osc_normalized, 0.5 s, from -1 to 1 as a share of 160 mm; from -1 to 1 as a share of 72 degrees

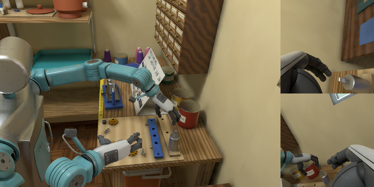R 443 -197 1148, 17 90 -40, 98 -18 2, 96, tips 15 -12 123, 21 106 124, 4 106 125. L 682 1 1028, 27 15 -95, -64 76 -7, 61, tips 15 -9 125, 24 -85 126, 6 -85 126. Base. Camera 393 -677 1616, 20 82 -54, 98 -22 3

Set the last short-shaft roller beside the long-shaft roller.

[0.000, 0.000, 0.000, 0.000, 0.000, 0.000, -1.00, 0.000, 0.000, 0.000, 0.000, 0.000, 0.000, 0.000, 0.000, 0.000, 0.169, -0.162, -0.341, 0.041, 0.010, 0.001, -0.27, 0.000, 0.000, 0.000, 0.000, 0.000, 0.000, 0.000, 0.000, 0.000, 0.000, 0.000, 0.000]
